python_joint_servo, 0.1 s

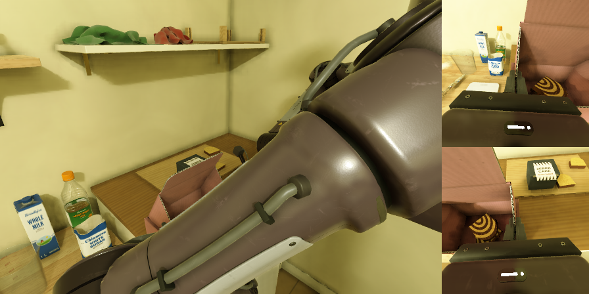R joints 77 20 -120 100 -27 -67 142, 528 -23 1026, 80 3 -60, 5 -100 2, 2. L joints 41 43 -114 93 74 -37 53, 518 195 1013, 98 1 -22, 0 -100 -2, 2. Torso joints 942. Base. Camera 72 444 1472, 64 -65 -41, -71 -70 0
right.servo_j([1.346, 0.350, -2.102, 1.747, -0.480, -1.171, 2.486])
right.gripper.move(0.002)
left.servo_j([0.717, 0.746, -1.996, 1.618, 1.293, -0.651, 0.922])
left.gripper.move(0.002)
torso.move(0.942)
base.move(0.000, 0.000, 0.000)

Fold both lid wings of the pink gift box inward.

right.servo_j([1.344, 0.349, -2.098, 1.745, -0.483, -1.171, 2.485])
right.gripper.move(0.022)
left.servo_j([0.717, 0.745, -1.998, 1.616, 1.295, -0.644, 0.923])
left.gripper.move(0.000)
